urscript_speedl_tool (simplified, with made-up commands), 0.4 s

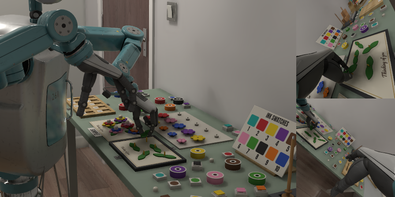R -98 301 993, 0 100 0, 91 0 41, 96, tips 15 -12 123, 21 106 124, 4 106 125. L -6 519 1438, 4 100 -1, -93 4 36, 5, tips 15 -32 124, 15 -60 126, 6 -44 73. Base. Camera 564, 0 27 96, 100 0 0

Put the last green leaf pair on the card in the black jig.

right: speedl(in_tool([0.000, 0.000, 0.000, 0.00, 0.00, 0.00]), a=5)
right: rq_move(0)
right: set_thumb([0.000, 0.000, 0.000])
right: set_index([0.000, 0.000, 0.000])
right: set_middle([0.000, 0.000, 0.000])
left: speedl(in_tool([-0.001, -0.004, 0.017, 0.00, 0.00, -0.05]), a=5)
left: rq_move(251)
left: set_thumb([0.000, 0.000, 0.000])
left: set_index([0.000, 0.000, 0.000])
left: set_middle([0.000, 0.000, 0.000])
set_base([0.000, 0.000, 0.000])
